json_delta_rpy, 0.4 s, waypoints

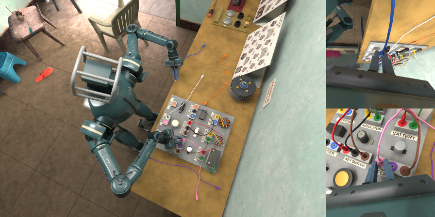R 458 -43 54, 58 32 -75, 51 -86 3, 17. L 276 344 98, 36 -63 -69, 93 22 29, 10. Base. Camera 555 -267 1231, -22 30 -93, 91 39 -9

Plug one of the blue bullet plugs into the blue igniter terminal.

{"right": {"position": {"x": -7.5, "y": -18.7, "z": 110.3}, "rotation": {"roll": -20.1, "pitch": 7.0, "yaw": 11.9}}, "left": {"position": {"x": 21.9, "y": -27.1, "z": 89.3}, "rotation": {"roll": 17.2, "pitch": -7.9, "yaw": -18.0}, "grip": 0.00}, "base": {"forward": -0.1, "left": 0.0, "turn_left": 0.0}}
